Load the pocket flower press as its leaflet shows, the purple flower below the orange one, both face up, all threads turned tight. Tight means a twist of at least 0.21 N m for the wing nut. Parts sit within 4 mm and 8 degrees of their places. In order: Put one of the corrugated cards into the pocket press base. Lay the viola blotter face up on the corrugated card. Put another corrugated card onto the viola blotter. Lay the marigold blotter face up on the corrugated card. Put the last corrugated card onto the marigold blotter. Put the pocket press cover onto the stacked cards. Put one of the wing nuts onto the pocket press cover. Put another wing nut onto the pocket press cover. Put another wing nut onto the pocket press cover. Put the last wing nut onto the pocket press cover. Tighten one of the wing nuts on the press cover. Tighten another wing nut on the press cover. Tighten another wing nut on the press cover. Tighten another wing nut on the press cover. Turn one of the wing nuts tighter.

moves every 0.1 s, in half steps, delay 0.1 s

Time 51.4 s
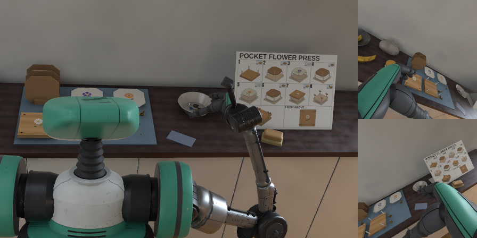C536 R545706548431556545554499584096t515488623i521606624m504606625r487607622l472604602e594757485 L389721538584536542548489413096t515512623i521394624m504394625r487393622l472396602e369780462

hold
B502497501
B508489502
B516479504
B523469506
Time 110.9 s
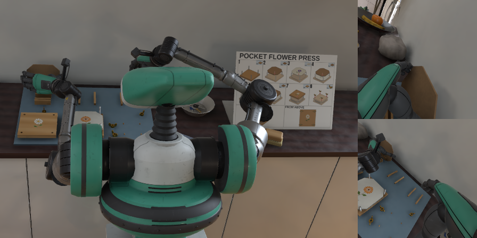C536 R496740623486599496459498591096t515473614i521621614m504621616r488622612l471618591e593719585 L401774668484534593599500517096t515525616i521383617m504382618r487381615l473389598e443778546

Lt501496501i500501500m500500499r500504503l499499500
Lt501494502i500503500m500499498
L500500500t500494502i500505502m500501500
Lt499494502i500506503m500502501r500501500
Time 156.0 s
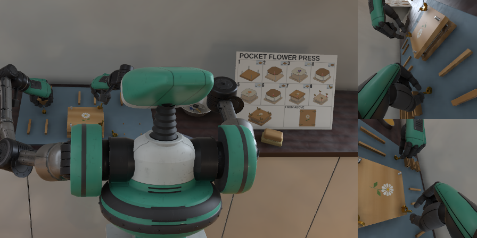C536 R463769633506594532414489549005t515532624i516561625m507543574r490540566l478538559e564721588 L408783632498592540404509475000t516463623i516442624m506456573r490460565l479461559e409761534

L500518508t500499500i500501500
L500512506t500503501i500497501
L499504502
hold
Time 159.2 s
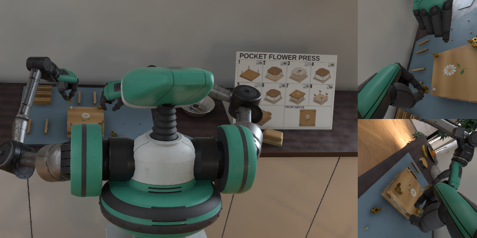C536 R472768619482593533403489479008t515530624i515563625m507544574r490540566l478538559e584727587 L432768630496598517428509431000t516459624i519447625m506455562r490457556l478458551e410762535

R517506476502464501500
R517508476502464499500
R518512474502464499500
R517518476502464501500 L501498498
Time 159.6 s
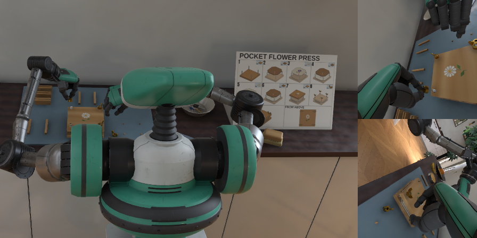C536 R475770613474592529412490454008t515530624i515563625m507544574r490540566l478538559e587731587 L432768630496598517428509431000t516459624i519447625m506455562r490457556l478458551e410763535

R517526478500464500500
R515530481500468500500
R511526484502474501500
R507518489502482501500e496506499
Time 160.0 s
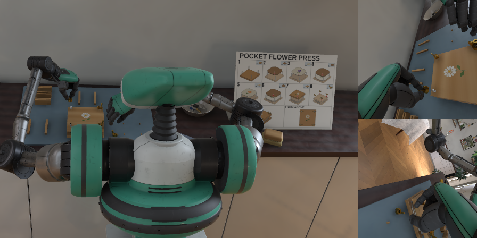C536 R478776609467592522426490433008t515530624i515563625m507544574r490540566l478538559e587738586 L432768630496598517428509431000t516459624i519447625m506455562r490457556l478458551e410763535

R504510495501490498500
hold
hold
Lt504486494
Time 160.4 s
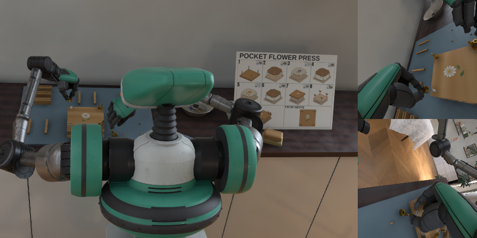C536 R479778608466592521431491429008t515530624i515563625m507544574r490540566l478538559e587738586 L432768630496598517428509431000t516459624i519447625m506455562r490457556l478458551e410762535

L500500500
L502506501502500501500
L504514499504500501500
L504516499506500502500
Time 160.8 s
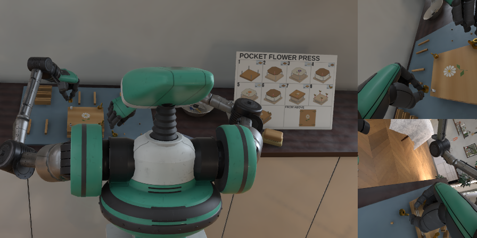C536 R479778608467592521431491429008t515530624i515563625m507544574r490540566l478538559e587738586 L432769630495598518428509431000t517459624i519447625m506455562r490457556l478458551e410763534

L504516501506498500500
L502512501
L502508499
L501504498
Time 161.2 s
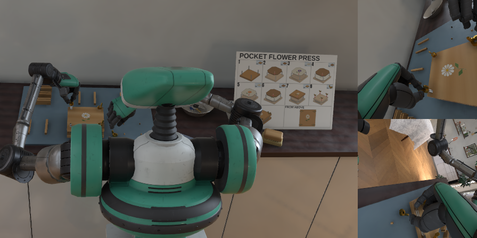C536 R479778608467592521431491429008t515530624i515563625m507544574r490540566l478538559e587738586 L433772630495598521429511431000t517459624i519447625m506455562r490457556l478458551e410765532

L500504500
L501504498
L503502497
L504500495t505486495
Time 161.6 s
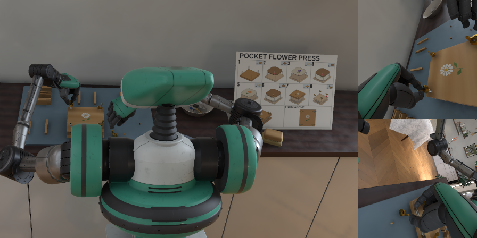C536 R479778608467592521431491429008t515530624i515563625m507544574r490540566l478538559e587738586 L433773630495598521429511431000t517459624i519447625m506455562r490457556l478458551e410766531

L504500495501500502500
L504502495510502509500
L506502493521502514500
L506500491526500518500
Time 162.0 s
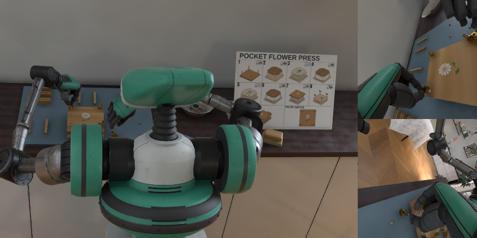C536 R479778608467592521431491429008t515530624i515563625m507544574r490540566l478538559e587738586 L433773629490595528428512432000t517459624i519447625m506455562r490457556l478458551e409767528

L506500491526500518500
L505500495518500511500
hold
hold
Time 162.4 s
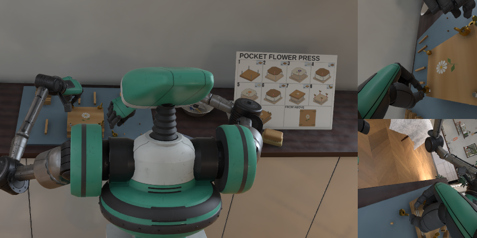C536 R479778608467592521431491429008t515530624i515563625m507544574r490540566l478538559e587738586 L434773629481590540427515433000t517459624i519447625m506455562r490457556l478458551e408769522

Lt504489496i500512495
Lt502496499i500504499
Lt500501500i500499500
Li501499500
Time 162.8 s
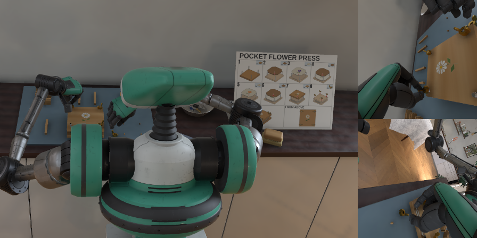C536 R479778608467592521431491429008t515530624i515563625m507544574r490540566l478538559e587738586 L434773629481590540427515434000t516460624i518446626m506455562r490457556l478458551e408769522

Lt501502500i501498500
Lt501502500i500498500
Lt501505500i500495500m500501502r500501501l500501501
Lt499505500i498495500m500501506r500501502
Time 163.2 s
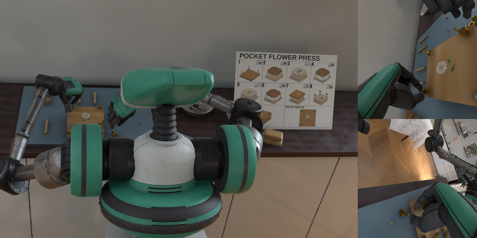C536 R479778608467592521431491429008t515530624i515563625m507544574r490540566l478538559e587738586 L434773629482590540427515434000t516463624i519444626m506455562r490457556l478458551e408769522

Li498496500m500502507r500502506l500501504
Lt499502500i498498500m500501507r500501504
Lm500500505r500503504l501501506
Lr500502503
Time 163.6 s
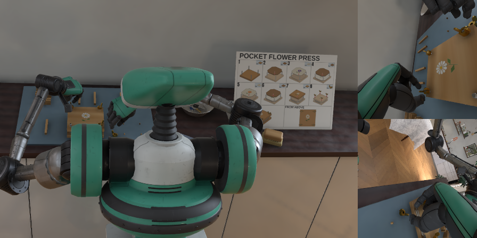C536 R479778608467592521431491429008t515530624i515563625m507544574r490540566l478538559e587738586 L434773629482590540427515433004t515467624i516439626m506457572r490460561l478460556e408769522

Li499500500m500500502r500501503l501501504
Lm500500502
Lr500500502
R500502500t500503500i500498500 L501496498r500499501
R497514503500498500500t500505500i500495500 L501486498r500499501
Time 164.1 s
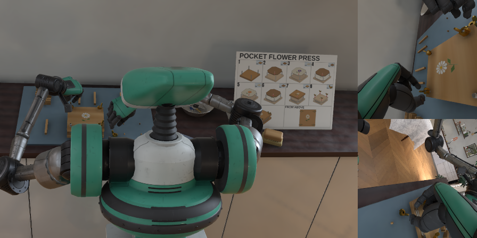C536 R479778608467592521431491429008t515531624i515563625m507544574r490540566l478538559e587738586 L434773629482590540427515433004t515467624i515439626m506457574r490461565l479461559e408769522

R494526509500494500500t500505500 L500476500r500499501
R492528508t500502499i500497499 L500470500
R492526506t501507498i501493498m500500499r500500499l501501499 L500472500
R493524504t500501500i500499500m499500500r500500501l500501500 L500480500
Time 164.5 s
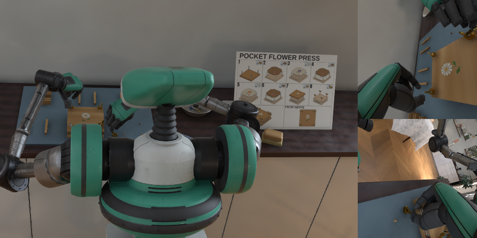C536 R478783609466592520433491427000t515536624i516558625m507544574r490540566l478539559e584741586 L434768629482590540427515434004t515467624i515439626m506457574r490460566l479461560e408768524

R493520504t501505499i501495499m500500499r500500499
R495512503t501509497i502491497m500500497r500500497l500500498
Rt500498501i500502501m500500501r500500501l500500501
Rt500499500i499500500m500500501r500500501l501500501
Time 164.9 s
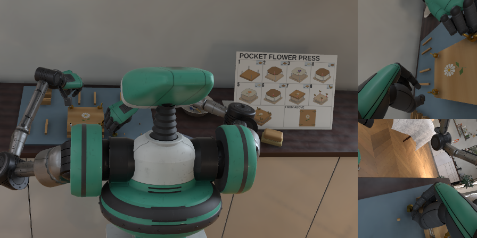C536 R476786610466592520432491427000t515539623i517554625m506544572r490540564l478539558e582743586 L434767629482590540427515434004t515467624i515439626m506457574r490460566l479461560e408767525

Rt500504499i500496498m500500499r500500499l501500499
Rt501511496i502489496m500500497r500500497
Rt501506498i501495498m500500497r500500497l501500497
Rm500500497r500500497l501500498
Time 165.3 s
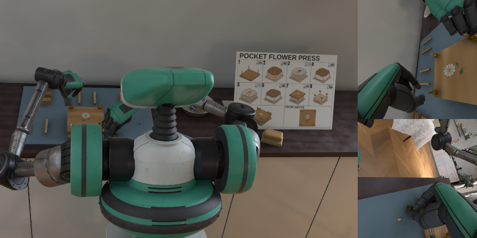C536 R476787610466592520432491427000t515540623i517553624m506544571r490540563l479539557e582743586 L434767629482590540427515434004t515467624i515439626m506457574r490460566l479461560e408767525

Rm500500497r500500497l500500498
Rm500500497r500500497l500500498
Rm500500497r500500497l500500498
R500496500 L498498499
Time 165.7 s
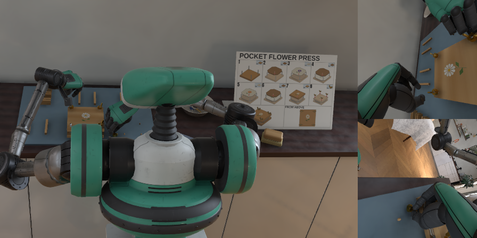C536 R476787610466592520432491427000t515540623i517554624m506544567r490540559l479539554e582743586 L434767629482590540427515434004t515467624i515439626m506457574r490460566l479461560e408767525

R500480500m500500497r500501498l500501498 L490488497
R498462499 L481474495
R492442498498502499500e496468507 L467456493
R484428498496506499500m500501498r499501499l500501499 L457442492
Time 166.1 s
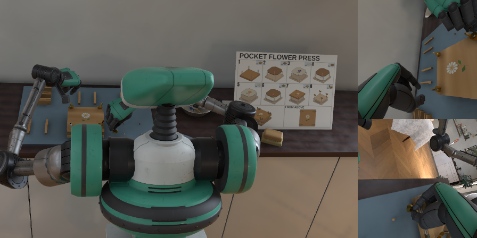C536 R476779610466592520432491427000t515540623i517554624m507544564r491541557l479540552e582739586 L430762628482590540427515434004t515467624i515439626m506457574r490460566l479461560e406765525

R476414498497512497500 L453436491
R466410495495516496500 L455438492
R452418493493522496500r500501499l500501499e461446506 L464450494
R438434491489528493500 L474466497
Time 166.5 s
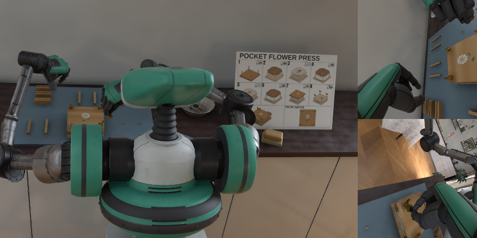C536 R470763609470593519425490434000t515540623i517554624m507545563r490542557l478541551e578732588 L421750627482590540427515434004t515467624i515439626m506457574r490460566l479461560e404760527

R428456491489530493500t501506498i501494498r500502499 L486482498
R426480490489532493500t501508498i501493498
R424498490489534493500t501509497i501491497
R426514490489532493500t502511496i502490496e437480489
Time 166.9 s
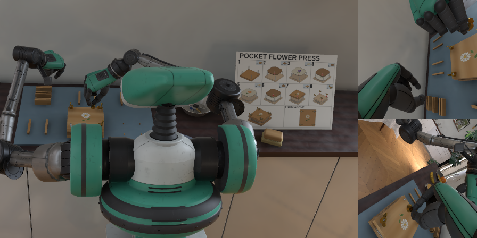C536 R455755607480596517412489454000t515540623i517554624m507545562r490543556l478542551e565723588 L419747626482590540427515434004t515467624i515439626m506457574r490460566l479461560e403757528

R432534490491530495500t502512495i502489495e441490488
R440550492491528495500e445504487
R456550494493522496500t502511496
R472542496497514497500
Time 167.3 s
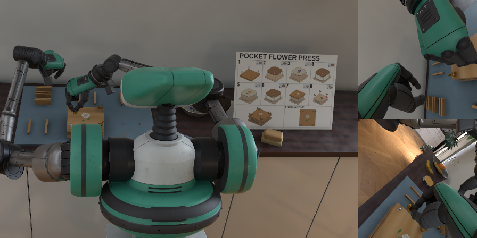C536 R441763605488598513404491475000t515541623i517553624m507545562r490543556l478542551e552721585 L419747626482590540427515434004t515467624i515439626m506457574r490460566l479461560e403757528

R488524499500508500500
Rt501509497i501491497
Rt501505499i501496499
Rt501503499i501497499m500500501
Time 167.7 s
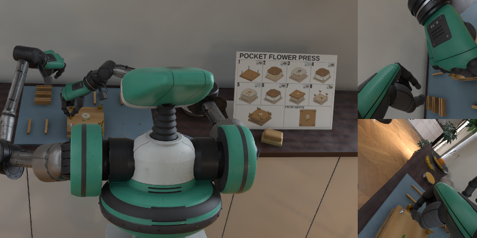C536 R439768605489599513402491480000t515540623i516554624m507545562r490543556l478542551e548723584 L419747626482590540427515434004t515467624i515439626m506457574r490460566l479461560e403757528

R500502500r500499501l501499501
R500510500502500499500t501504499i500496499
R498516499504498499500m500500501
R498520499506498500500
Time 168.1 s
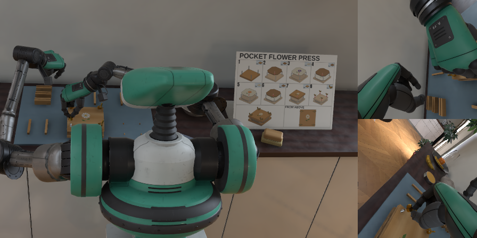C536 R439770605489598514403492479000t515540624i516554625m507545563r490542557l479541551e548723584 L419747626482590540427515434004t515467624i515439626m506457574r490460566l479461560e403757528

R498520501506500500500
R500514500504500499500
R501508498
R500504500
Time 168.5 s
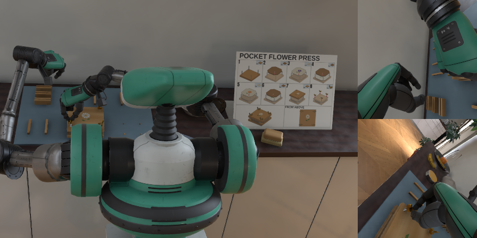C536 R438773605490598517403493479000t515540624i516554625m507545564r490542557l479541551e548724584 L419747626482590540427515434004t515467624i515439626m506457574r490460566l479461560e403757528

R500504500
R501504498
R501502496t501505498i501495498
R502500494t501506498i501494498
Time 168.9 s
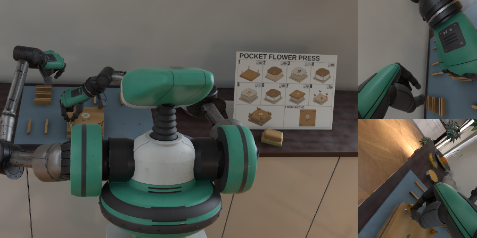C536 R438774605490598517403493479000t515540624i516554625m507545564r490542557l479541551e548725584 L419747626482590540427515434004t515467624i515439626m506457574r490460566l479461560e403757528

R502500494502500501500
R502500494514500504500
R504502495525500507500m500500499e523492506
R504502493531500508500
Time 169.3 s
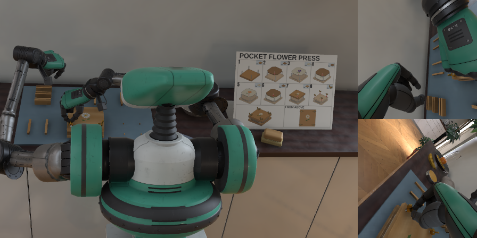C536 R439774604487596527403493478000t515540623i516554625m507545564r490542557l479541551e551723585 L419747626482590540427515434004t515467624i515439626m506457574r490460566l479461560e403757528

R502502492531500508500t501507498i501493498r500501499
R501502496519500505500t501509497i501492497
Ri502491496l500501499
R500500500t502510497
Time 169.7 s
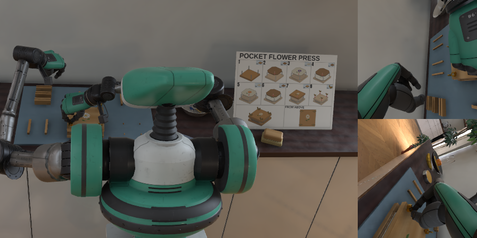C536 R439774604483590540403492477000t515540624i516553625m507545563r490543556l479541551e553721586 L419747626482590540427515434004t515467624i515439626m506457574r490460566l479461560e403757528

Rt501505499i501496499
Rt501504499i500497499
Rt500501499i500499499
Rt500499500i500500499
Rt500499500i500501500
Rt500498500i500501500
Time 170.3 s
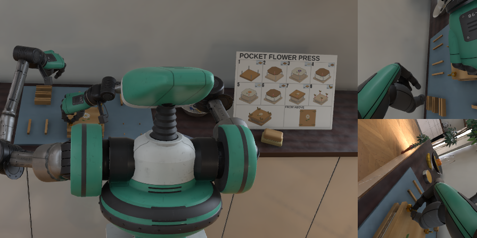C536 R439774604483590540403492477000t515539624i517554624m507545563r490543556l478542551e553721586 L419747626482590540427515434004t515467624i515439626m506457574r490460566l479461560e403757528

Rt500498500i500502500
Rt500497500i500503500
Rm500500501r500500501l500500501
Rt500497500i499503500m500501503r500499502l501498503
Ri499503501m500500505r500498506l501497504
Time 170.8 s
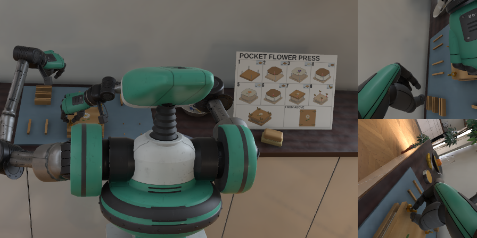C536 R439774604483590540403492477001t515535624i517557624m507545563r490543556l478542551e553721586 L419747626482590540427515434004t515467624i515439626m506457574r490460566l479461560e403757528

Rt500498501i499503501m500499504r500499503l500499503
Rm500499503r500497504l500499502
Rt500499500m500498505r500498504l500500502
hold
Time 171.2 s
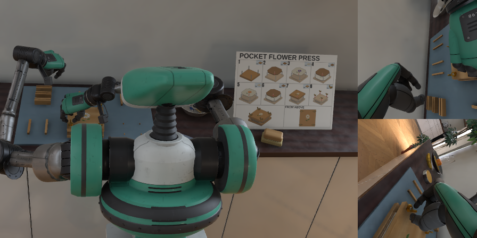C536 R439774604483590540403492477005t515533625i516561625m507544568r490541561l478540555e553721586 L419747626482590540427515434004t515467624i515439626m506457574r490460566l479461560e403757528

Rm500499503l500500502
R500496500m500500502r500500502
R502480501l500500502
R506466500498502499500t500497500i499503500m499501501r500501501 L501500498t500498500i501503500
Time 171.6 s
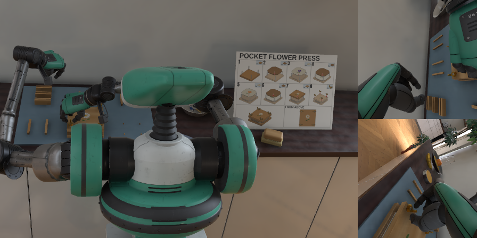C536 R439774604483590540403492477005t515532624i516561625m507543573r490539565l478539557e553721586 L419747626482590540427515434004t515467624i515439626m506457574r490460566l479461560e403757528

R518468501492512500500t500492500i499508500 L510510494498502493500t500497499i501504499
R531478502484520498500l501500501 L522522487495504486500t501489497i502511496m500500498r500500498l500500498
R541488503480524497500 L536534483494506478500t500500501i499500500m500499500r500500501l501500500
R545496502476526496500 L546546477492508469500t500496499i500505499m500500499r500500499l500500499
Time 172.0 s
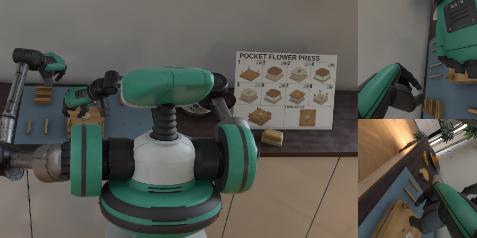C536 R443768604487593536401492485015t515526624i515567625m506544574r490540566l478539559e556718586 L421749625487591539426518435000t516463623i517444624m506457574r490460565l479461559e403759527

R546498504476528496500 L551554474489510466500t501490496i502511496m500500497r500500497l500499498
R545498504478528496500 L552554475489512466500t499500500i500499500m500500501r500500501l500500501
R545498504478526496500e532490503 L550552476491510466500t499501501i499497501m500500499r500499500l501500500
R546500504476526496500e531490502 L546548477492508469500t500504502i499496502m500500502r500500502l500500502
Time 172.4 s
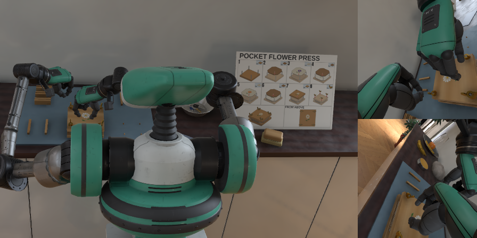C536 R453767604495598521400493507017t515525624i515569625m506544574r490540566l479539559e564716587 L433760620512594533428531438000t516460622i517448623m506457572r490460564l479461558e407767522

R545500504476526496500 L533542484494508478500t500498499i500502499m500500499r500500499l500500499
R541500503480524497500 L522538489495506486500t500503501i500497501m500500502r500500501l500500501
R532500503484520498500 L510536494498502493500
R525500501488514499500 L505532497t500503501
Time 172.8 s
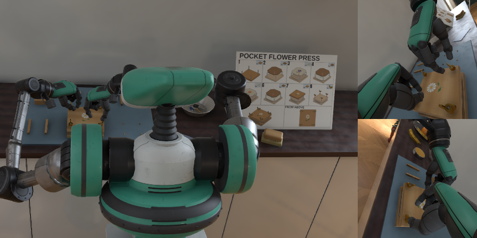C536 R462768604499600505403498526017t515524624i515569625m506544574r490540566l479539559e571715588 L441770616529592527431540440000t515461623i516446624m506457573r490460565l479461559e411774518

L500526500
L500516500
R500500500 L500508500
hold
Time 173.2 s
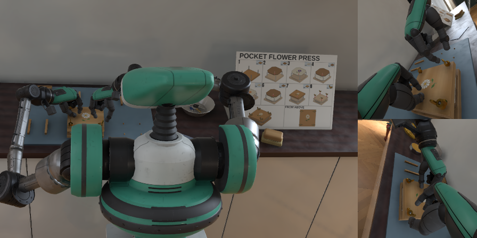C536 R466768604500600500405500532017t515524624i515569625m506544574r490540566l479539559e573715588 L441775616530591527431541440000t515463624i516442626m506457575r490460566l479461560e412776516

Lt500503501
hold
Lt500504501
hold
R499498502
Lt499505501
hold
Lt499505502
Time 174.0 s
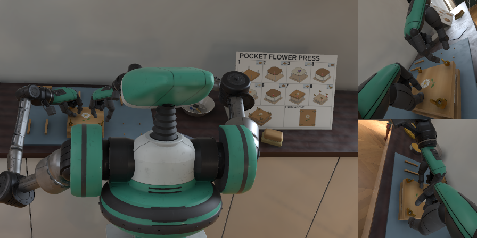C536 R466767605500600500405500532017t515524624i515569625m506544574r490540566l479539559e573715588 L441775616530591527431541440000t515463624i516442626m506457575r490460566l479461560e412776516

Lt500505502
Lt500506502
L500508500
L502512501
L502516501t500507501
L502516501
L502516501t500508502
L502516501t500509503
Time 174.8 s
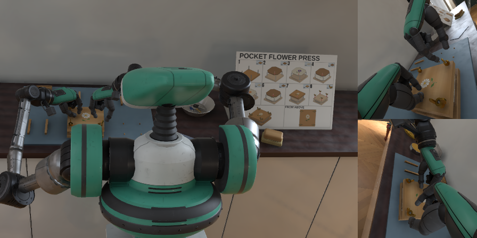C536 R466767604500600500405500532017t515524624i515569625m506544574r490540566l479539559e573715588 L441775616530591528431541440000t515461623i516442626m506457575r490460566l479461560e412776515

Lt499510503
L503516503t499512503
hold
Lt500513503
Lt500514503
R505504505498500499500 L504518501
R511512511 Lt500515503
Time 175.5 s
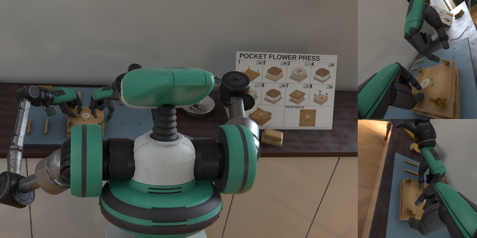C536 R466767604500600500405500532017t515524624i515569625m506544574r490540566l479539559e573715588 L441775616530591528431541440000t515461624i516442626m506457575r490460566l479461560e412776515

R516518517
R516520517501502498500 Lt500516503
R511520511 L501520502t500517503
R505522505 L501520502
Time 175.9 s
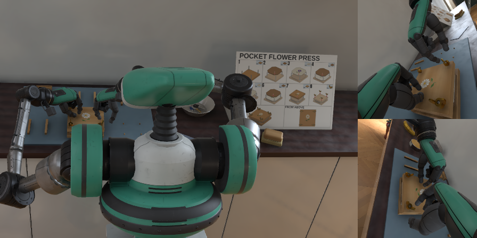C536 R469772607501600500406501533017t515524624i515569625m506544574r490540566l479539559e576718588 L441775616530591528431541440000t515462624i516442626m506457575r490460566l479461560e412776515

R501518502 Lt500517503
Lt500518503
hold
Lt500519503
hold
Lt500520504
hold
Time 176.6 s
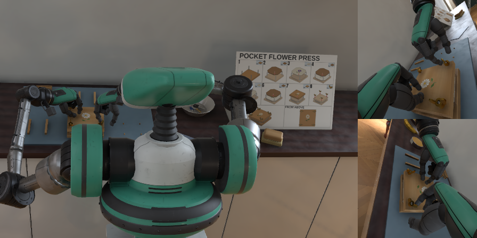C536 R470774607501600500406501533017t515524624i515569625m506544574r490540566l479539559e576719588 L441775616530591528431541440000t515463624i516442626m506457575r490460566l479461560e412776515

R497502503 Lt501520504
hold
R497502503 Lt501521503
L502520501
hold
R499502502 Lt500521503
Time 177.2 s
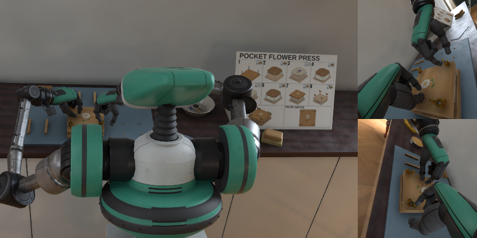C536 R469774608501600500406501533017t515524624i515569625m506544574r490540566l479539559e576719588 L441775616530591528431541440000t515463624i516442626m506457575r490460566l479461560e412776515

R508502500e511494499 Lt500521503
R518502501e517492498
R521500499 Lt500522503
R518502495
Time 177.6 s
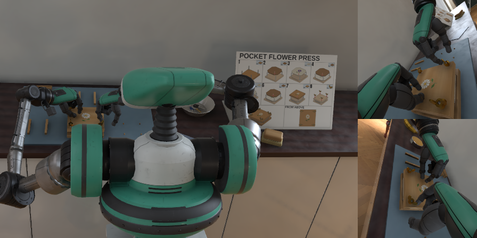C536 R472774607501600500406500533019t515524624i515572626m506544574r490540566l479539559e579718588 L441775616530591528431541440000t515463624i516442626m506457575r490460566l479461560e412777515

R513502489i500496499
R508502486i501495499
R502502486i501495499
R496500484i501495499
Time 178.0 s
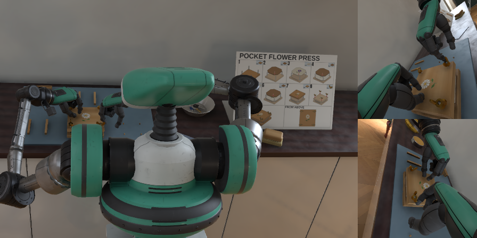C536 R475774605501600500406500533018t515524624i515571625m506544574r490540566l479539559e581718587 L441775616530591528431541440000t515464624i516442626m506457575r490460566l479461560e412777515

R490500483i501495499
R486500484 Lt500521502
R481500485i501496500
R479502486
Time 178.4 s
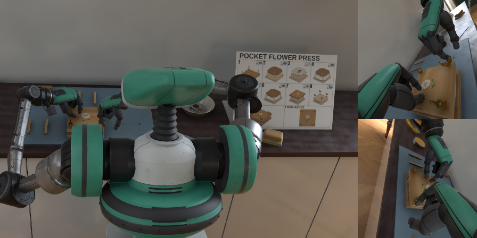C536 R473774602501600500406501533017t515524624i515568625m506543574r490540566l479539559e580717587 L441775616530591528431541440000t515464624i516442626m506457575r490460566l479461560e412776515

R478502490i500499500
R477502494i500502501
R479502502i500505501 Lt500519503
R481504507i500506502
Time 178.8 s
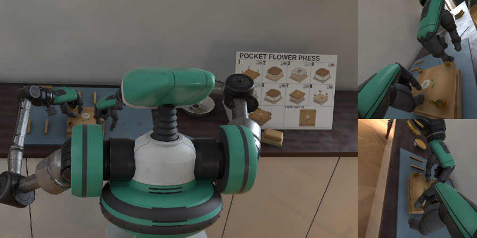C536 R469774600501600500406501533014t515524624i516562624m506543574r490540566l479539559e577717588 L441775616530591528431541440000t515465623i516442626m506457575r490460566l479461560e412777515

R487504511i499508501 Lt500518504
R491502516i499508501
R495502519i498508501
R501502521
